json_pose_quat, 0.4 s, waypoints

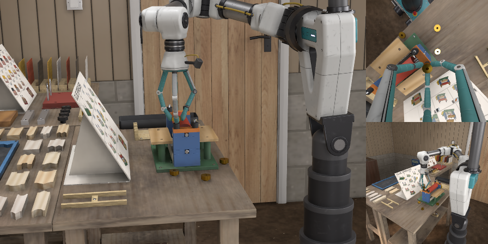R 419 -179 163, 0 0 -100, 94 33 0, 23, tips 0 -18 199, 17 8 199, -14 10 199. Base. Camera 634 1594 588, -13 -96 -24, -99 14 -2
{"arm": {"position": [0.419, -0.179, 0.163], "rotation": [0.001, 0.579, 0.815, 0.001], "gripper": 0.023, "thumb": [0.000, -0.018, 0.199], "index": [0.017, 0.008, 0.199], "middle": [-0.014, 0.010, 0.199]}, "base": [0.000, 0.000, 0.000]}

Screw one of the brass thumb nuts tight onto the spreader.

{"arm": {"rotation": [0.000, 0.933, 0.360, 0.000], "gripper": 0.008, "thumb": [0.000, -0.007, 0.196], "index": [0.001, 0.003, 0.194], "middle": [-0.003, 0.000, 0.195]}}
